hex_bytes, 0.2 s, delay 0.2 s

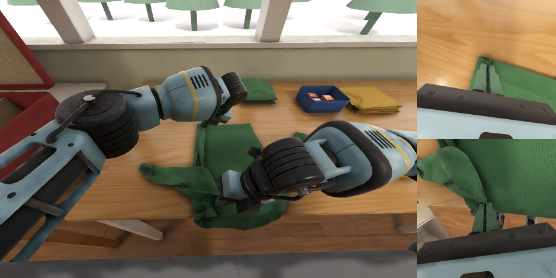R 34 383 111, -46 89 -1, 89 46 1, 2. L -16 392 413, -39 88 26, 92 38 8, 4. Base. Head -1 50. Camera 423, 0 76 65, 100 0 0

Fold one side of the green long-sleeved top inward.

7FF80A80380B8007FEFFF800806807800800800F95800800800800800
